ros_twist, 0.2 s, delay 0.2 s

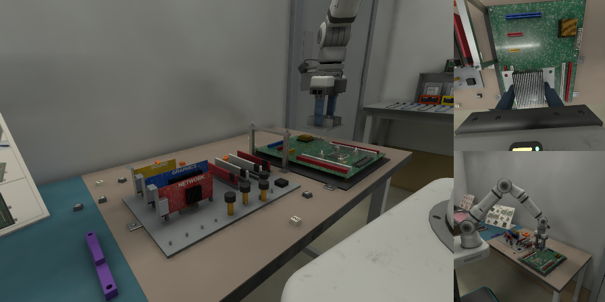R 502 -327 133, 1 1 -100, 15 -99 -1, 56. Base. Camera 83 274 268, 81 -50 -32, -54 -84 -3

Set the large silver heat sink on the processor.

twist: {linear: {x: -0.036, y: -0.029, z: -0.075}, angular: {x: 0.02, y: -0.01, z: -0.03}}
gripper: {position: 0.047}
cmd_vel: {linear: {x: 0.000, y: 0.000}, angular: {z: 0.00}}
